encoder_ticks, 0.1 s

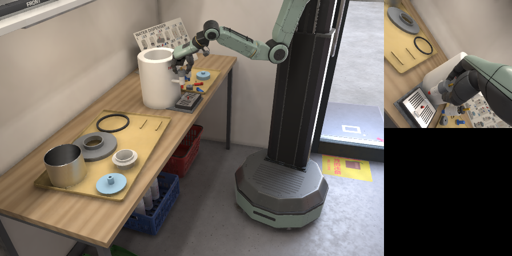R joints 49 9 110 -22 -79 8, 389 -465 1011, -17 -21 -96, 43 -89 11, 17, tips 14 32 149, 21 82 151, 8 54 84, -13 50 75. Torso joints 772. Base. Camera 1676 371 1683, -71 -44 -55, -50 86 -4
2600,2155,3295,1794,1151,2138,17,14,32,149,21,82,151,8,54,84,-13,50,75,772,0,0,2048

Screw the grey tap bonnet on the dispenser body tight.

2598,2153,3295,1793,1153,2141,23,18,26,149,20,86,150,8,54,83,-13,50,75,772,0,0,2048
